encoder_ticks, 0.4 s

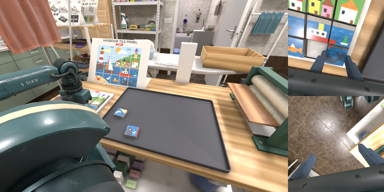R joints -13 131 37 94 -48 102 -153, 380 -338 1098, 0 0 -100, 0 100 0, 110. L joints 87 131 -86 120 -87 91 21, 151 551 834, -1 0 -100, 52 -85 0, 47. Torso joints 252. Base. Head 49 34. Camera 88 66 1199, 55 62 -56, 75 -66 0
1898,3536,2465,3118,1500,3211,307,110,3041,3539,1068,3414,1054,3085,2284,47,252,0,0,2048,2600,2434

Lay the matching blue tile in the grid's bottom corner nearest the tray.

1898,3536,2465,3118,1501,3211,307,110,3040,3539,1064,3415,1052,3081,2289,62,252,0,0,2048,2600,2434
